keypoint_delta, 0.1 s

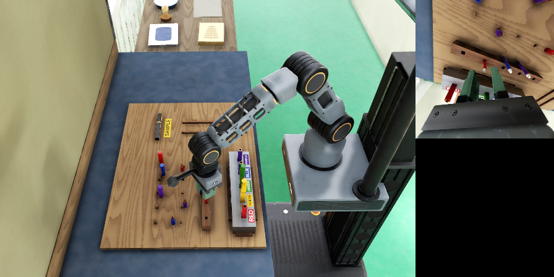R -17 975 698, 0 100 0, -56 0 83, 27. Base. Camera 1088, -1 73 68, 100 1 0

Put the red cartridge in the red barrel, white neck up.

R500504500500500500500500500 B500500500
